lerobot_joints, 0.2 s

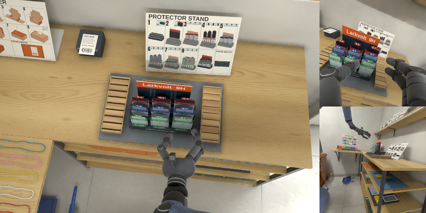R joints 140 23 -124 128 -74 -34 -88, 806 -124 1140, 90 -13 -42, -1 -96 27, 70, tips 0 -47 177, 15 46 178, -15 46 178. Torso joints 534. Base. Camera 518 -47 2200, 36 0 -93, 1 -100 0
{"j1.pos": 139.8, "j2.pos": 23.5, "j3.pos": -123.6, "j4.pos": 128.0, "j5.pos": -74.1, "j6.pos": -33.5, "j7.pos": -88.1, "grip.pos": 46, "thumb_x.pos": 0.0, "thumb_y.pos": -47.1, "thumb_z.pos": 176.8, "index_x.pos": 15.2, "index_y.pos": 46.0, "index_z.pos": 178.2, "middle_x.pos": -15.2, "middle_y.pos": 45.7, "middle_z.pos": 178.4, "t1.pos": 534.0, "forward.pos": 0.0, "left.pos": 0.0, "turn_left.pos": 0.0}

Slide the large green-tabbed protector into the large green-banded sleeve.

{"j1.pos": 141.5, "j2.pos": 22.6, "j3.pos": -124.3, "j4.pos": 128.6, "j5.pos": -73.8, "j6.pos": -31.9, "j7.pos": -87.0, "grip.pos": 47, "thumb_x.pos": 0.0, "thumb_y.pos": -47.4, "thumb_z.pos": 176.9, "index_x.pos": 15.2, "index_y.pos": 45.9, "index_z.pos": 178.5, "middle_x.pos": -15.2, "middle_y.pos": 46.1, "middle_z.pos": 178.4, "t1.pos": 533.5, "forward.pos": -0.1, "left.pos": 0.0, "turn_left.pos": 0.0}
